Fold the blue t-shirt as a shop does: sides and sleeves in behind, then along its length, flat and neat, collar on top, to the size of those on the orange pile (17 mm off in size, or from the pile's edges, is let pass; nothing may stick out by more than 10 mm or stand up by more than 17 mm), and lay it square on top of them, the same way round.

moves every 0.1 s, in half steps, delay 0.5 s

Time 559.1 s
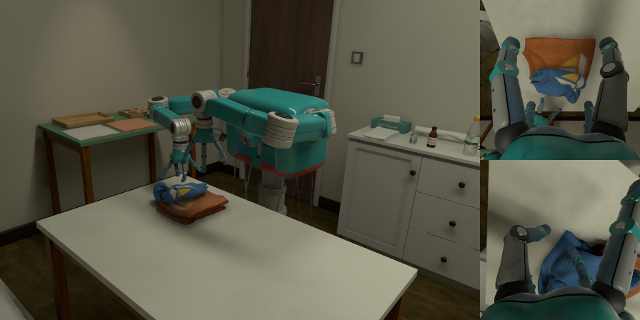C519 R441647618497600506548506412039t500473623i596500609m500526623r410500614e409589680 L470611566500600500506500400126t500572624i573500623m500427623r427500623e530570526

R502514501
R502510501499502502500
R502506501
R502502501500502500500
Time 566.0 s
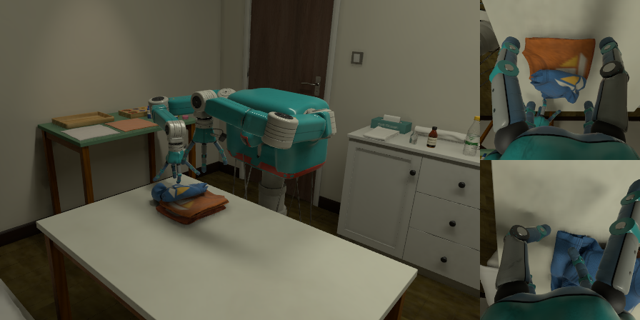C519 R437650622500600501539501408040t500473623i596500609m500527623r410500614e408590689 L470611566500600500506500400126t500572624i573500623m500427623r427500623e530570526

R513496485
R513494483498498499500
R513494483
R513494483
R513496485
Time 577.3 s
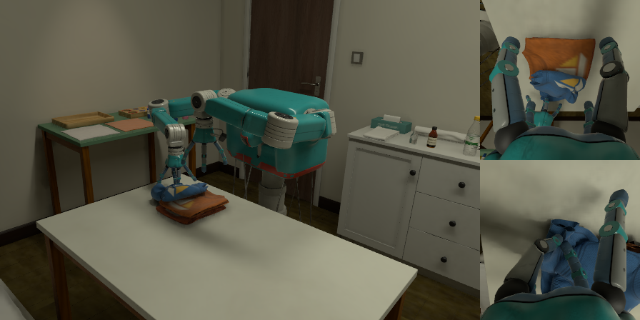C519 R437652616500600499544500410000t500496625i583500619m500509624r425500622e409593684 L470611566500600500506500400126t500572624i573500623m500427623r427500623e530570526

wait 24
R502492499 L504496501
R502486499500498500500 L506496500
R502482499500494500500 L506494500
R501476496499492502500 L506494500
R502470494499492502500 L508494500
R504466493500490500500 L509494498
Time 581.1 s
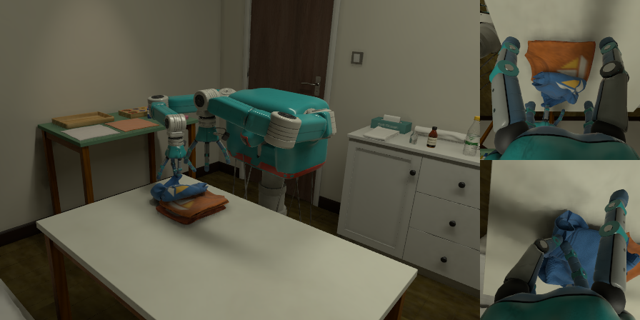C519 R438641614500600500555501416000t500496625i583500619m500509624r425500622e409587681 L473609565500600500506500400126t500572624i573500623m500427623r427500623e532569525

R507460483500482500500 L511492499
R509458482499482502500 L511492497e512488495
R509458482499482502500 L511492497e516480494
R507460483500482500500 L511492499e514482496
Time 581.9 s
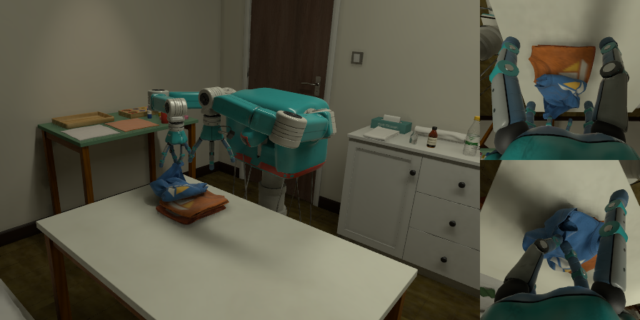C519 R440624607499600500575500433000t500496625i583500619m500509624r425500622e411578673 L477607564500600500506500400126t500572624i573500623m500427623r427500623e536567523

R505460489500478500500 L511494499
R505460489500478500500 L511494499
R505462491499478502500e508466492 L509494498
R504466493499480502500e509456496 L509494498
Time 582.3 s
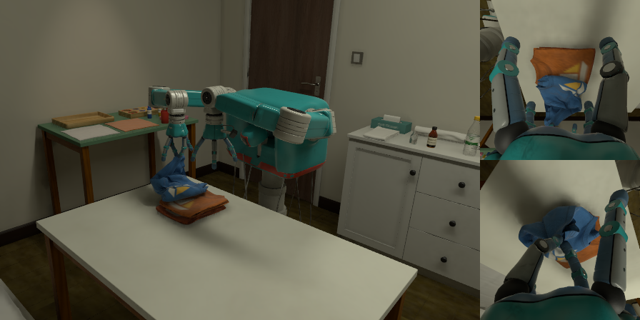C519 R442615603500600500584500445000t500496625i583500619m500509624r425500622e412573669 L479606563500600500506500400126t500572624i573500623m500427623r427500623e538565522

R504470495500484500500e507470498 L508494500
R504476495500486500500e505484495 L506494500
R503480497500490500500 L504494499
R502486499500494500500 L506496500
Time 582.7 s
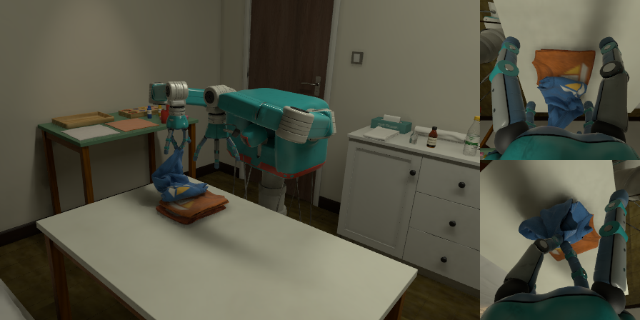C519 R442607601500600500592500460000t500496625i583500619m500509624r425500622e414569666 L481606562500600500506500400126t500572624i573500623m500427623r427500623e540564521

R502490501500496500500
hold
L502496501
hold
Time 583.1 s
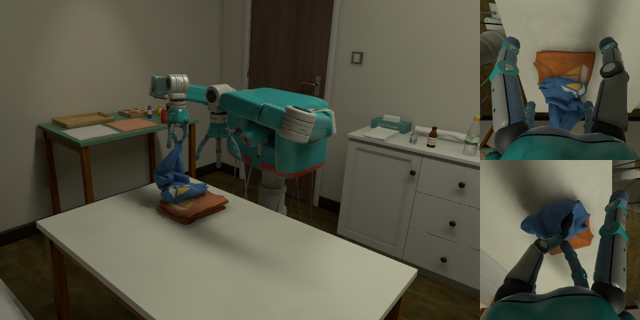C519 R443601599500600500596500473000t500496625i583500619m500509624r425500622e416563665 L482605562500600500506500400126t500572624i573500623m500427623r427500623e541563521

R502498501
hold
hold
hold
hold
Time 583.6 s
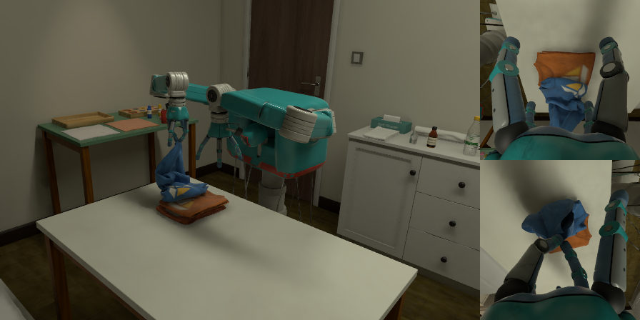C519 R443600599500600500597500476000t500496625i583500619m500509624r425500622e416562665 L483604561500600500506500400126t500572624i573500623m500427623r427500623e542563520

hold
hold
hold
hold
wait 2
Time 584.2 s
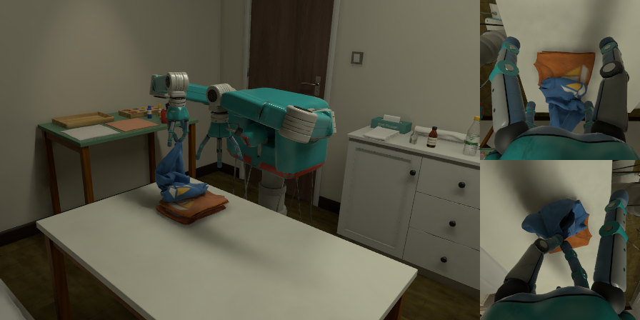C519 R443600599500600500597500476000t500496625i583500619m500509624r425500622e416562665 L483604561500600500506500400126t500572624i573500623m500427623r427500623e542563520

hold
hold
hold
hold
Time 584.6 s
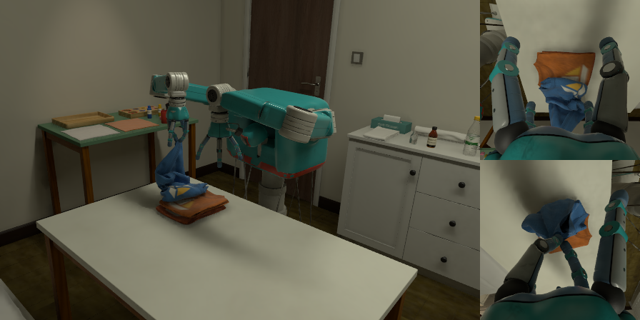C519 R443600599500600500597500476000t500496624i583500619m500509624r425500622e416562665 L483604561500600500506500400126t500572624i573500623m500427623r427500623e542563520

hold
hold
hold
hold
hold
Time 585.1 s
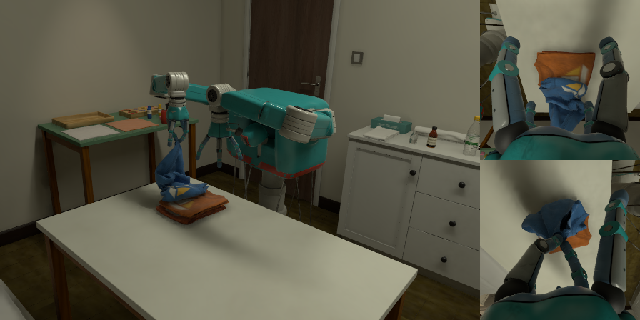C519 R443600599500600500597500476000t500496624i583500619m500509624r425500622e416562665 L483604561500600500506500400126t500572624i573500623m500427623r427500623e542563520

hold
hold
hold
hold
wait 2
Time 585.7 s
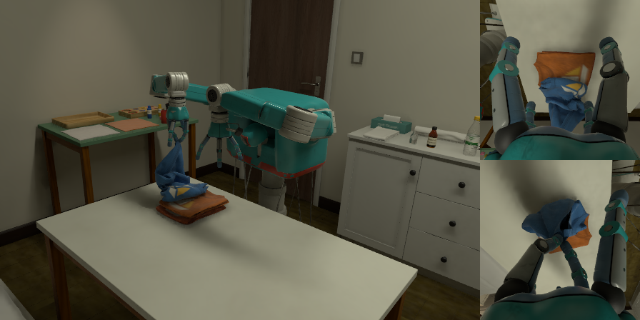C519 R443600599500600500597500476000t500496624i583500619m500509624r425500622e416562665 L483604561500600500506500400126t500572624i573500623m500427623r427500623e542563520

hold
hold
hold
hold
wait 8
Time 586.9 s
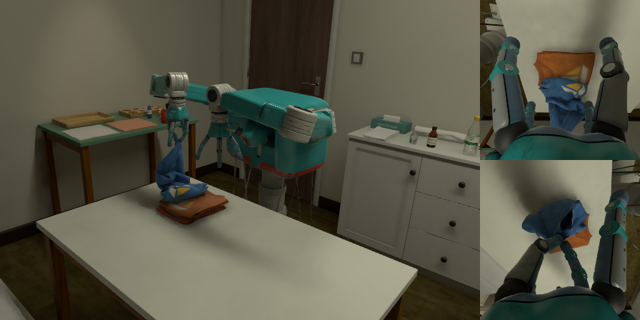C519 R443600599500600500597500476000t500496624i583500619m500509624r425500622e416562665 L483604561500600500506500400126t500572624i573500623m500427623r427500623e542563520

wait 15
R502492501 L501492502
R502484501e501498498 L501484502e502490501
R501474502e501494496 L501476502e502480501
R501468502e501484498 L502468501e504472501
R502462501e502476499 L502462501e504466501
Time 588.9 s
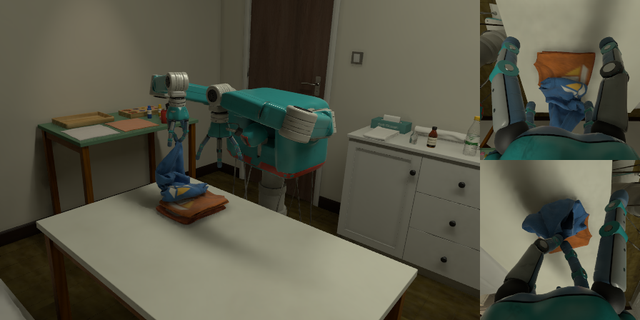C519 R443600599500600500597500476000t500496625i583500619m500509624r425500622e416562665 L483604561500600500506500400126t500572624i573500623m500427623r427500623e542563520

R502454501e503472497 L502456501e503462503
R501452502e503470497 L501454502e501460502
R501454502e502466499 L501452502e501458502
R502454501e502464499 L501454502e503456503
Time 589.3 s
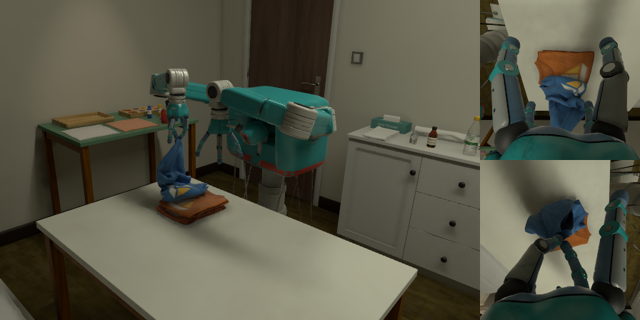C519 R443596599500600500597500476000t500496625i583500619m500509624r425500622e416561664 L483601562500600500506500400126t500572624i573500623m500427623r427500623e542561521

R502460501499500502500e502468499 L501460502e504462501
R502462501e502468499 L502462501e502464501
R501458502e502464501 L502458501e502460501
R501452502e502462501 L501454502e502458501
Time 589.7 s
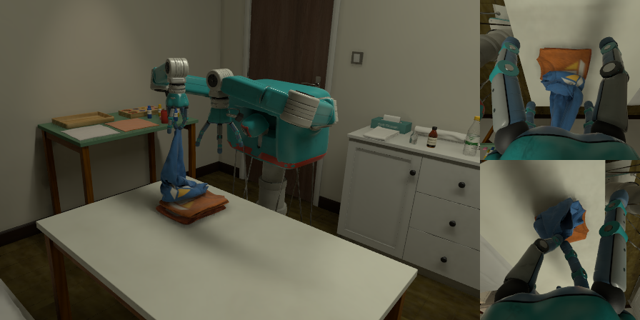C519 R443586599500600500597500476000t500496625i583500619m500509624r425500622e417555664 L483591562500600500506500400126t500572624i573500623m500427623r427500623e542552521

R502450501e502460499 L501452502e501456502
R502458501e502464499 L502456501e502460501
R502456501e502464499 L502456501e502458501
R501456502e500464500 L501458502e502460501
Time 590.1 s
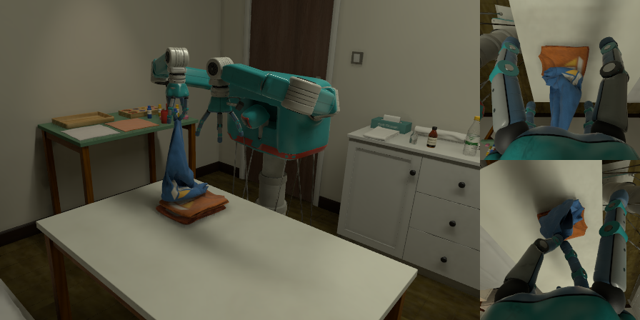C519 R443577599499600500597501476000t500496625i583500619m500509624r425500622e417547663 L483582561500600500506500400126t500572624i573500623m500427623r427500623e543543522

R501456502e500464500 L501456502e502460501
R504458501e501464498 L502456501e502460501
R502456501e501462498 L502456501e502458501
R501454502e500462500 L502454501e502458501
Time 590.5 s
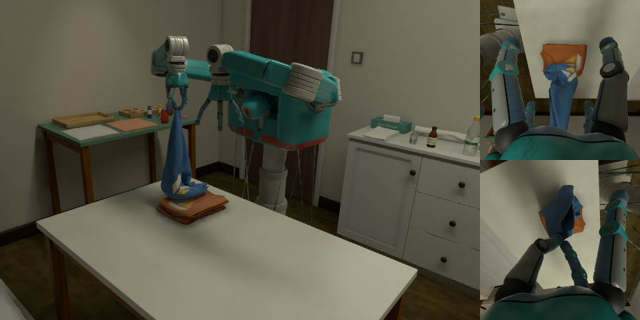C519 R443568599499600500597501476000t500496625i583500619m500509624r425500622e418538663 L483573561500600500506500400126t500572624i573500623m500427623r427500623e543534522

R501456502e500464500 L501458502e502460501
R502460501e501466498 L501460502e500462500
R502456501e501464498 L502456501e500460500
R502452501e501460498 L502452501e500456500
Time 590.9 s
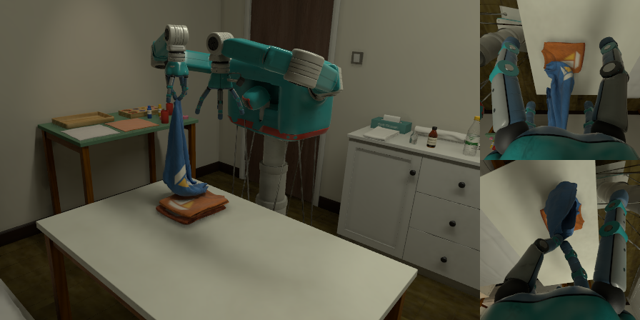C519 R443559599499600500597501476000t500496625i583500619m500509624r425500622e418530663 L483564562500600500506500400126t500572624i573500623m500427623r427500623e543524523

R501452502e501460498 L501452502e502456501
R501458502e500466500 L501458502e500462500
R501460502e501466498 L502460501e500462500
R504458501e501464498 L502458501e502460501
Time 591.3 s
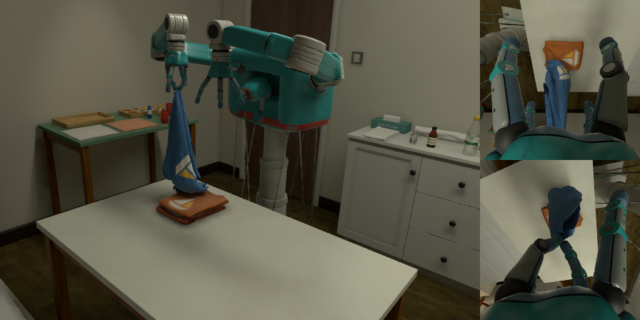C519 R443551599499600500597501476000t500496625i583500619m500509624r425500622e418522663 L483556562500600500506500400126t500572624i573500623m500427623r427500623e543515523

R504460501e501468498 L501460502e500464500
R504460501e501468498 L501460502e500464500
R502458501e501468498 L501460502e500462500
R501462502e501470498 L502464501e502466499
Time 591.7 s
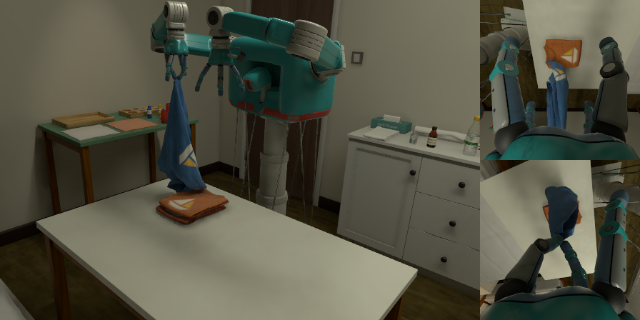C519 R443541599499600500597501476000t500496625i583500619m500509624r425500622e419514662 L483545562500600500506500400126t500572624i573500623m500427623r427500623e543506523

R501472502e498478499 L504472501e501472498
R501482502e498486499 L502480501e501480498
R502490501e500494500 Le501492498
Re501502498
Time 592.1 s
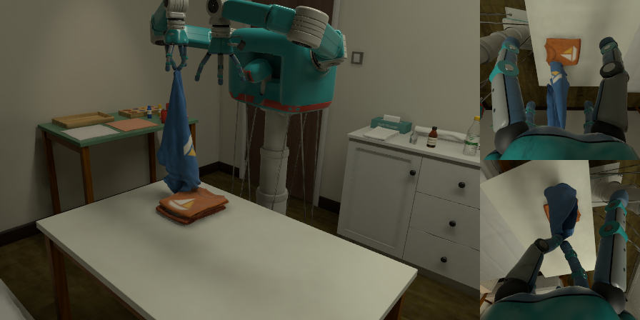C519 R443532599499600500597501476000t500496625i583500619m500509624r425500622e419506662 L483537562500600500506500400126t500572624i573500623m500427623r427500623e543498523

hold
hold
hold
hold
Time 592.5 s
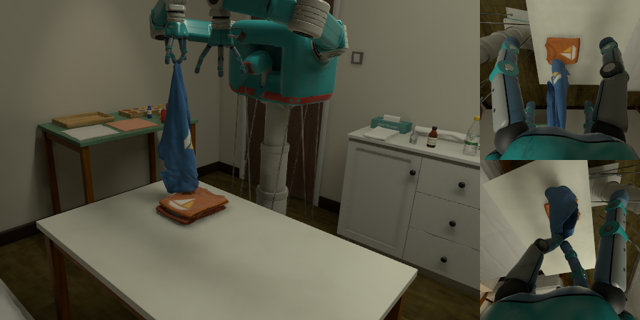C519 R443527599499600500597501476000t500496625i583500619m500509624r425500622e419501662 L483532561500600500506500400126t500572624i573500623m500427623r427500623e543491523

hold
hold
hold
L503496503
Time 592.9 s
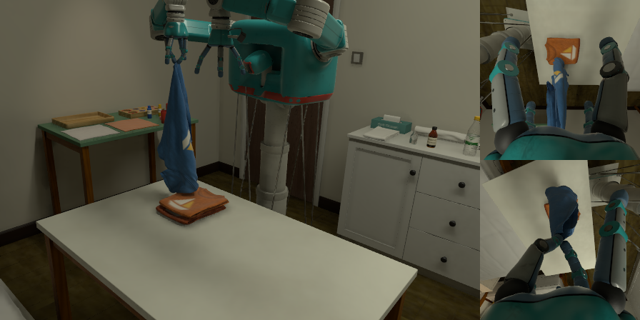C519 R443527599499600500597501476000t500496625i583500619m500509624r425500622e419501662 L483532561500600500506500400126t500572624i573500623m500427623r427500623e543491523

hold
hold
R501496502
hold
hold
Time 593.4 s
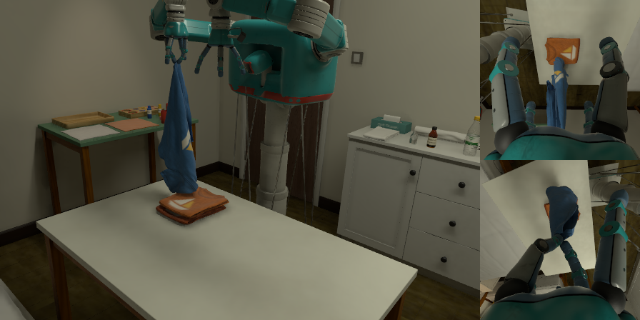C519 R443527598499600500597501476000t500496625i583500619m500509624r425500622e419501661 L483532561500600500506500400126t500572624i573500623m500427623r427500623e543491523

hold
hold
hold
hold
hold
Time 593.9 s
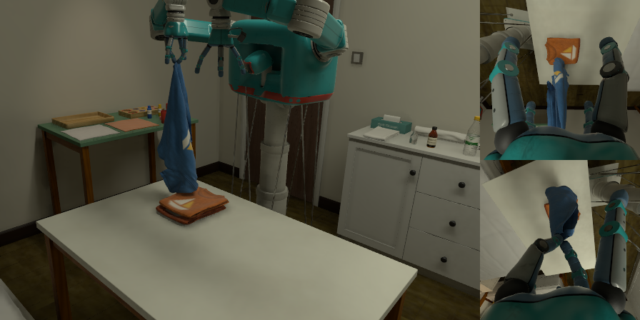C519 R443527599499600500597501476000t500496625i583500619m500509624r425500622e419501662 L483532562500600500506500400126t500572624i573500623m500427623r427500623e543491523

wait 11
R504490501498494501500
R504484501496490505500e498482508
R502482501495486509500e499464510
R502480501493484509500e498462516
R504476501493482510500e500460515
R504474501492480512500e502456515
R504474501490478512500e501458517
R504472501490478512500e503456519
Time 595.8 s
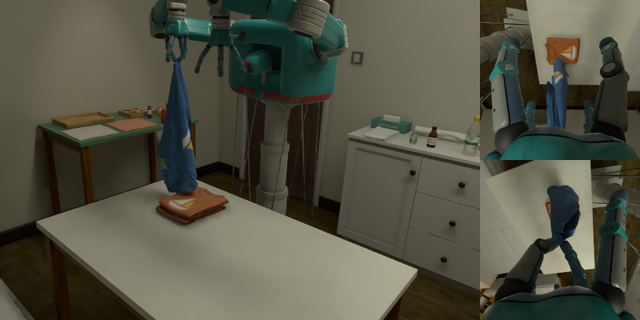C519 R443525598497600498598503481000t500496625i583500619m500509624r425500622e419499662 L483532561500600500506500400126t500572624i573500623m500427623r427500623e543491523

R504472501490478512500e503462518
R504472499492476512500e502474515
R504472499492476512500e501482511
R504472499490478512500
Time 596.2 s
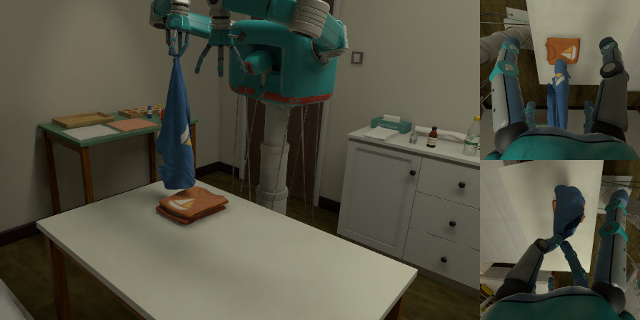C519 R443521598489599491599511495000t500496625i583500619m500509624r425500622e419490665 L483532562500600500506500400126t500572624i573500623m500427623r427500623e543491523

R502472501490478512500
R502474501492480512500
R504478501493482510500
R504480499493482510500
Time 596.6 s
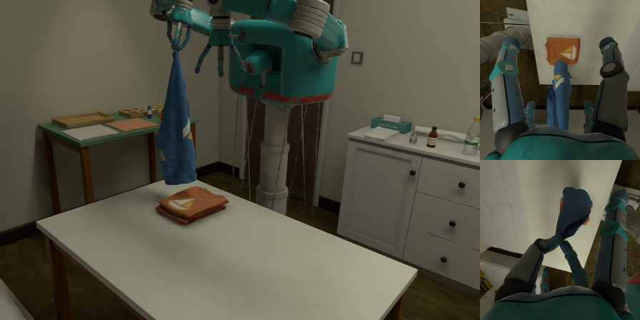C519 R444516597482597482597520512000t500496625i583500619m500509624r425500622e419482669 L483532562500600500506500400126t500572624i573500623m500427623r427500623e543491523

R504482501493486509500
R502484501494488507500
R502490501
hold
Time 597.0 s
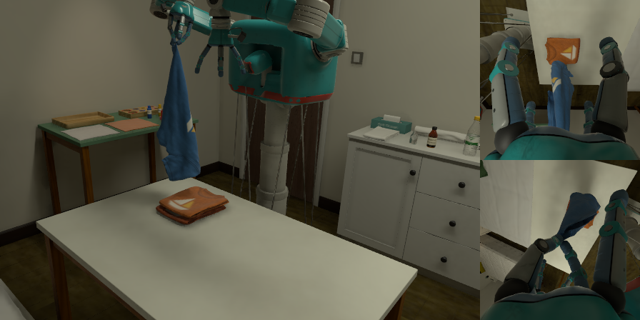C519 R444510597477593473592530525000t500496625i583500619m500509624r425500622e419480671 L483532562500600500506500400126t500572624i573500623m500427623r427500623e543491523

hold
hold
R503496503
hold
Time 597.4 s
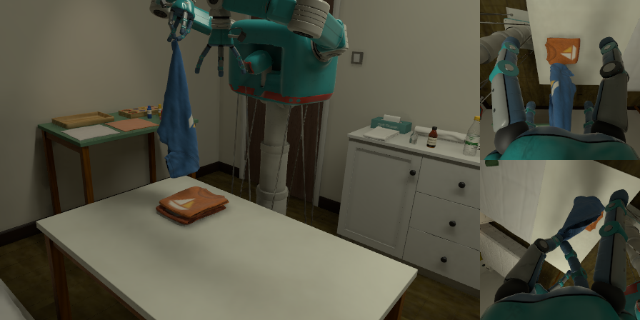C519 R444507596475591466587536533000t500496625i583500619m500509624r425500622e419479673 L483532562500600500506500400126t500572624i573500623m500427623r427500623e543491523

hold
hold
hold
hold
hold
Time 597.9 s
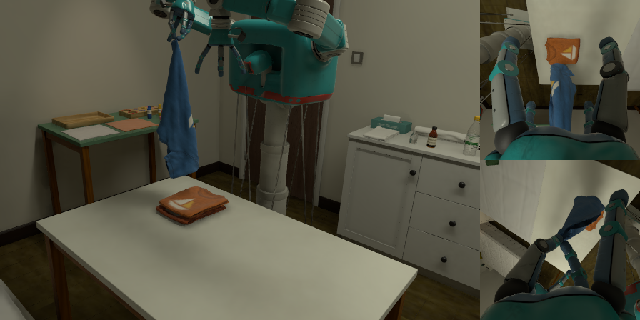C519 R444507596475591466587536533000t500496625i583500619m500509624r425500622e419479673 L483532562500600500506500400126t500572624i573500623m500427623r427500623e543491523

hold
hold
hold
hold
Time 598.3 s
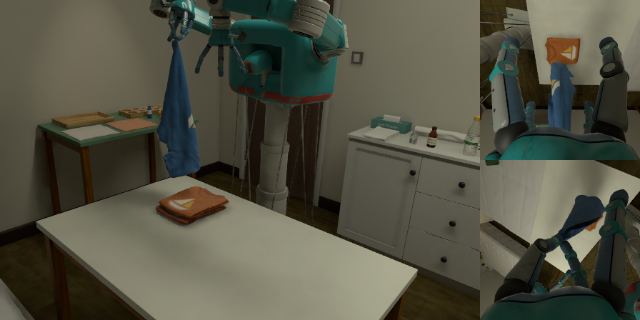C519 R444507596475591466587536533000t500496625i583500619m500509624r425500622e419479673 L483532562500600500506500400126t500572624i573500623m500427623r427500623e543491523

hold
hold
hold
hold
hold
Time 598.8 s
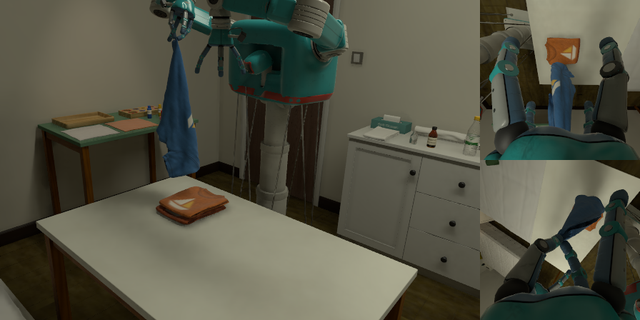C519 R444507596475591466587536533000t500496625i583500619m500509624r425500622e419479673 L483532562500600500506500400126t500572624i573500623m500427623r427500623e543491523

B500500501
B500500506
B500500516
B500500528
R504496501 B500501537
R504496499 B500502545
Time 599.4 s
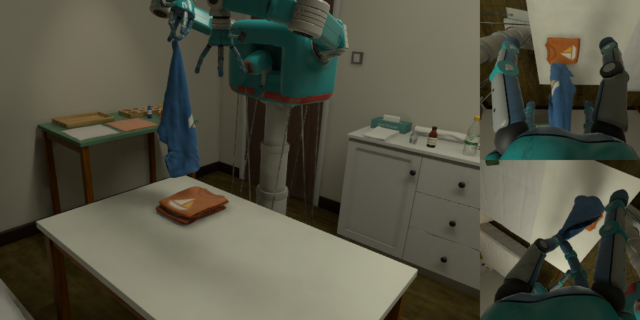C519 R444507596475591466587536533000t500496625i583500619m500509624r425500622e419479673 L483532562500600500506500400126t500572624i573500623m500427623r427500623e543491523

L502498499 B500504552
B500505560
L502498499502500501500 B500507566
B500509569
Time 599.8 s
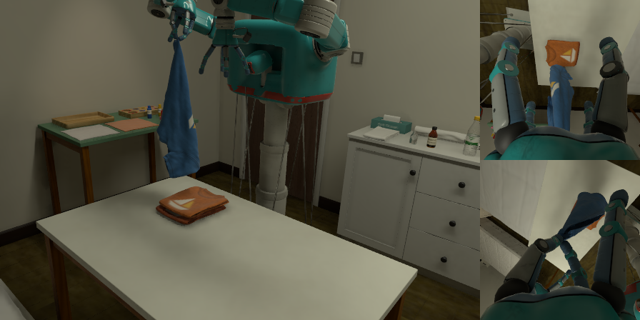C519 R447507592477591464585536538000t500496625i583500619m500509624r425500622e417479669 L488532559500600500512500401126t500572624i573500623m500427623r427500623e548491523

R502498501 B500512572
R502498501 B500515574
B501517574
B502520574
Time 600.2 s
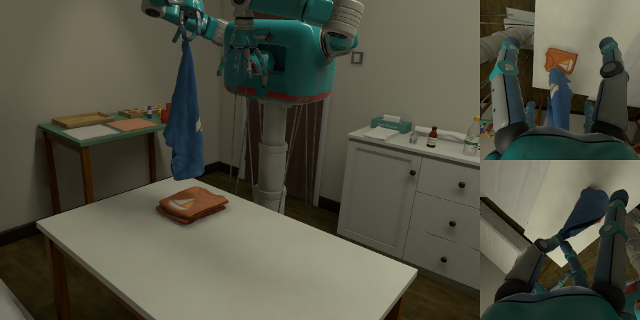C519 R457507578484591461577536552000t500496625i583500619m500509624r425500622e415479650 L503532552500600500528500404126t500572624i573500623m500427623r427500623e567491527

B502523574
B503526571
B504528569
B505531558
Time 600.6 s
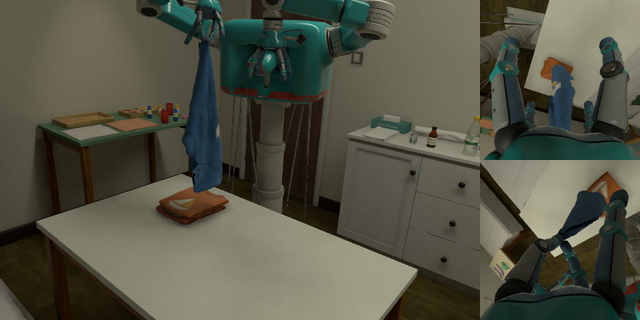C519 R471507564492591459566536566000t500496624i583500619m500509624r425500622e416479623 L521532549500600500547500412126t500572624i573500623m500427623r427500623e592491538

Rt500525481 B505534544
B504536535
B503538528
B503539525
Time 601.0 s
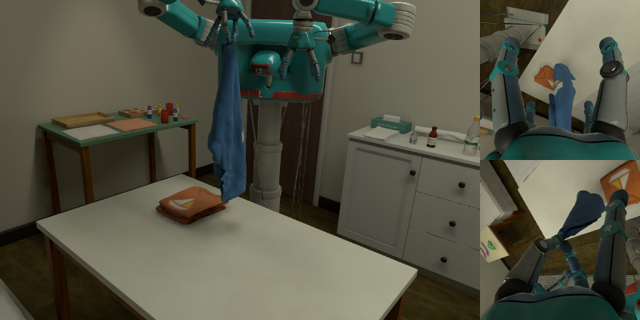C519 R494507550503591458546536581000t500497624i583500619m500509624r425500622e424479597 L546532549500600500569500427126t500572624i573500623m500427623r427500623e615491555

B502540517
B502542505
hold
L497496503
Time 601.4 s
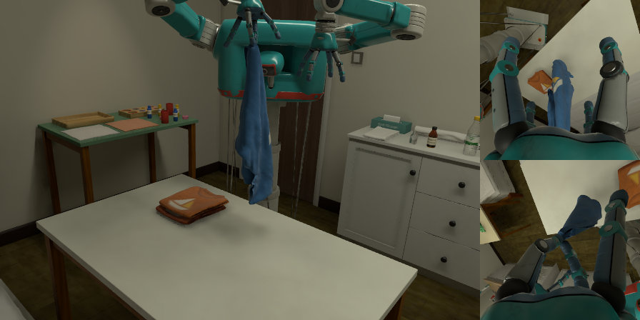C519 R509507543509591459532536588000t500497624i583500619m500509624r425500622e434479576 L561532550500600500579501439126t500572624i573500623m500427623r427500623e629491569

R498496506
hold
hold
hold
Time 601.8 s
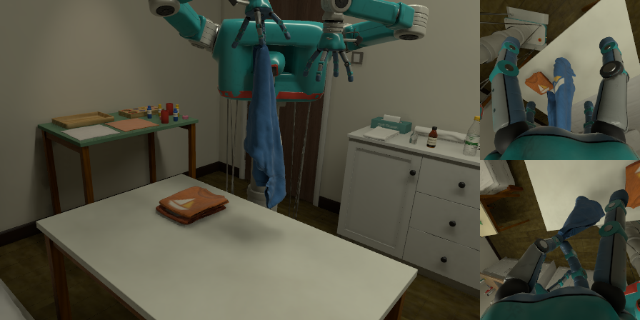C519 R514507541512591460527536589000t500497624i583500619m500509624r425500622e438479569 L566532551500600500583500444126t500572624i573500623m500427623r427500623e633491575

hold
B500500500
hold
hold
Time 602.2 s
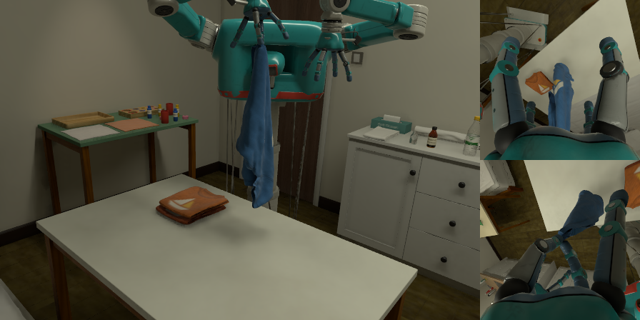C519 R513507542511591459528536589000t500497624i583500619m500509624r425500622e437479569 L565532551500600500582500443126t500572624i573500623m500427623r427500623e633491574

hold
hold
hold
hold
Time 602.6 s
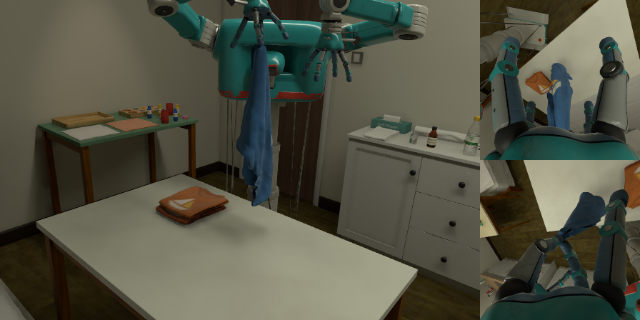C519 R513507541511591459528536589000t500497624i583500619m500509624r425500622e437479569 L565532550500600500582500443126t500572624i573500623m500427623r427500623e633491574

hold
hold
hold
hold
